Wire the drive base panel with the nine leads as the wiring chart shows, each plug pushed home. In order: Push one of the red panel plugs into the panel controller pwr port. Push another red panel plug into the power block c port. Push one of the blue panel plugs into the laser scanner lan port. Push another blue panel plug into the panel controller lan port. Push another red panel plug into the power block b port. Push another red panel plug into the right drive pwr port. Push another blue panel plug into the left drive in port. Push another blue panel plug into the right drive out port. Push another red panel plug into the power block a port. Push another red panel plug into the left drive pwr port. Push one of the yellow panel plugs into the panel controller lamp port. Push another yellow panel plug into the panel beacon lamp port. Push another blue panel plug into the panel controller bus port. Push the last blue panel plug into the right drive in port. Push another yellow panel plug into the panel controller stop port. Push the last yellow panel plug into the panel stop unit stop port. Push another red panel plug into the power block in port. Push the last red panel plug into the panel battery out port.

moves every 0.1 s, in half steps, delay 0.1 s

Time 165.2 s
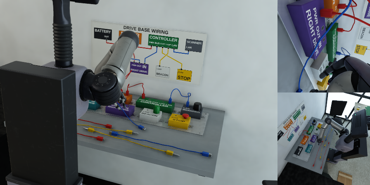C522 R488661590552571453562507578015t513520605i513559605m505537562r492534555e493571564

hold
R501500497
hold
hold
hold
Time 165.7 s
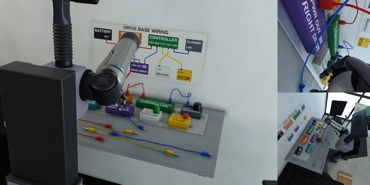C522 R489661589549571450567507574015t513520605i513559605m505537562r492534555e493571564

B500499500
B500490500
B501476500
B501464500
B501462500
B501470500
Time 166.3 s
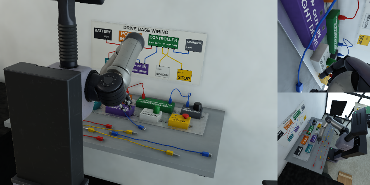C522 R496661587549571450567507574015t513520605i513559605m505537562r492534555e502571561

B501486500
hold
hold
hold
R505500496500500500500
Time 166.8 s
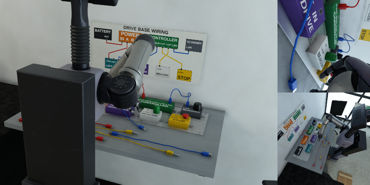C522 R504661584549571450566507574015t513520605i513559605m505537562r492534555e509571559

hold
hold
hold
hold
hold
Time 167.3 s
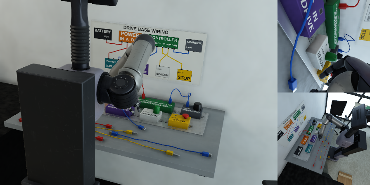C522 R504661584549571450566507574015t513520605i513559605m505537562r492534555e509571559

R502508495t500501500i500499500
R507518489t500506499i500494499r500500499
R513536483501498502500t500501500i500499500r499500500
R519550476501498504500t500507499i501493499m500500499r500500499
R522560473t500499500i500501500m500499500r500500501
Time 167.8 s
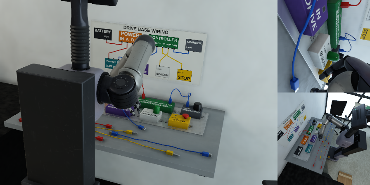C522 R505664583549571450566507574011t513523604i513556605m505537562r492534555e509572560

R522560473503498503500m500500501
R520554478m500500501
R513546483
R509534488501500502500
R504522492
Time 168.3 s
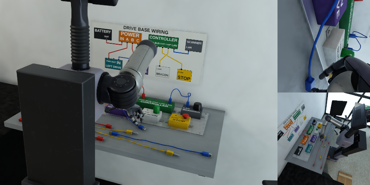C522 R510675579548573451565507575012t513522604i513557605m505537563r492534556e511578562

R502512495
hold
R499502498
Rt500504500i500497500
hold
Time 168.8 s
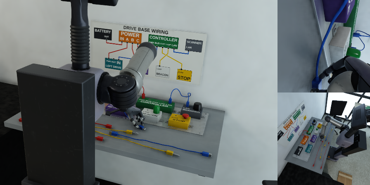C522 R511678578548573451565508575012t513522604i513557605m505537563r492534556e512580562

Rt500504500i500496500
Rt500503500i500496500
Rt500503500i500496500
Rt500503500i500496500
Rt500503499i500496499r500500499
Rt501513495i502487495m500500498r500500498
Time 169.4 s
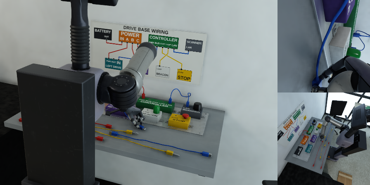C522 R511678578548573451565508575005t513527604i513552606m505537563r492534556e512580562

Rt502521491i504479490m500500497r500500497
Rt502523490i504478490
Rt503523490m500500497r500500498
Rr500500498
Ri503478490m500500497r500500498
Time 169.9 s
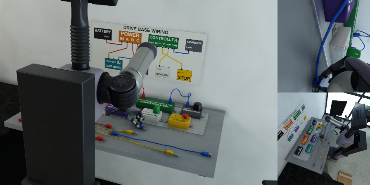C522 R511678578548573451565508575002t512529603i514550605m505537559r492534553e512580562

Rt503522491r500500498
hold
Rm500500498r500500498
hold
R498498501
R498492501t504522491m500500498r500501498
R496484501
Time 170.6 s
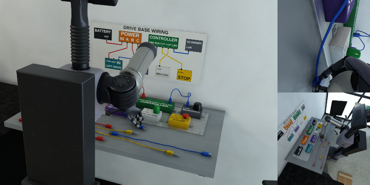C522 R510678578548573451565508575002t512529604i514550605m505537555r492534549e512580562

R493468505503500501500
R487454507506498504500m500501499r500501499
R479438514513496512500
R471430519521492522500
R464424525528490532500
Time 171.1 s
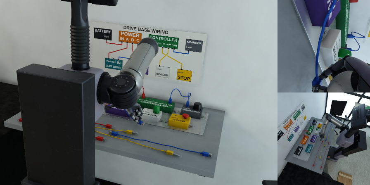C522 R508671579545577455564507576002t513529604i514550605m505538553r492536547e513575560

R461422528535488541500
R457420530540486547500
R456420530541486551500
R456422532541484551500
R456422532540484554500
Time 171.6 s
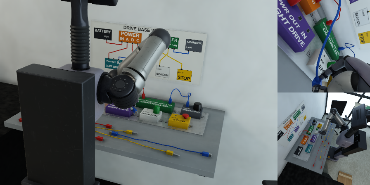C522 R500656586522595479555505583002t513529604i514550605m505538553r492536547e523563547

R456424532538486554500
R457424534537486557500e578512420
R457426534535486558500e574526427
R459428535535486558500
R463438540533486558500
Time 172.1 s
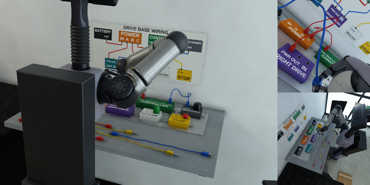C522 R490642594485599505545502589002t513529604i514550605m505538553r492536547e538561531

R470450549531486559500
R483472559529488560500
R494494568527488558500
R505528575522490552500
R512558576517492543500t505522490
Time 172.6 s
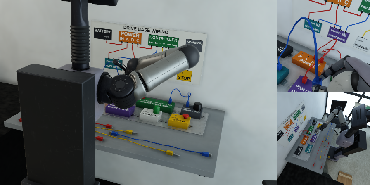C522 R485635607444580522536500593002t513529604i514550605m505538553r492536547e550575524

R513590572511494530500
R512612564507496519500
R508614552
R506602540
R502574529t502521491i504477489
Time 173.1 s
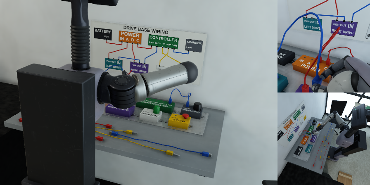C522 R487653619432570523533500594002t515529603i514551605m505538553r492536547e551594533

R500548517
R499524509
hold
hold
hold
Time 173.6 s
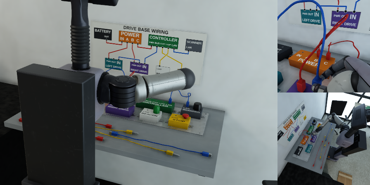C522 R487660622432570524533500594002t515529604i513551605m505538553r492536547e550599535

hold
R497504499504496499500
R497508499508492497500
R497512499511488496500
R496512501511486496500
Rt500521491
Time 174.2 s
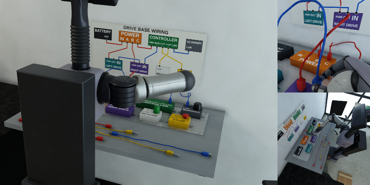C522 R487661622432570523528495596002t515529604i513551605m505538553r492536547e550602534

hold
R497500499
hold
hold
hold
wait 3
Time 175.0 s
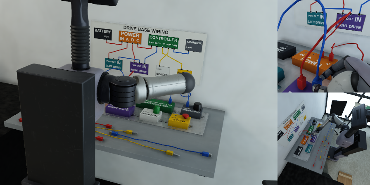C522 R487662622432570523525493596002t514529604i513551605m505538553r492536547e551603534

R495500498504504499500
R495502498506506498500
R497504497506506498500
R497506499
R497508499
R497510499
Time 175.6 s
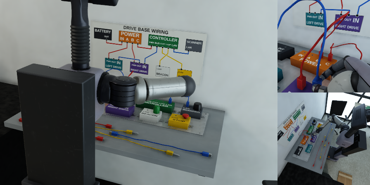C522 R487663621433570526528491596002t514529604i513551605m505538553r492536547e551606533

R497508499
hold
hold
R498502501500502500500
Re501514496
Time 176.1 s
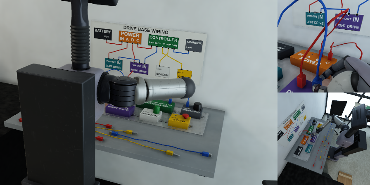C522 R487664621433569527528490595002t514529604i513551605m505538553r492536547e551607533

hold
R497502499500500500500
hold
hold
R497508497t501524489i505473486
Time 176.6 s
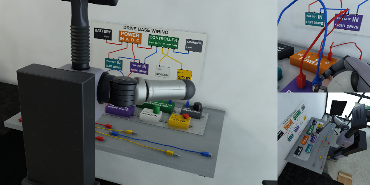C522 R487664621433569528529490595002t514529604i513551605m505538553r492536547e551609532

R499516496t502528486i506470482
R498522494t502529486i506469482
R498524494i506469482
R498526494t503529485
R497532492
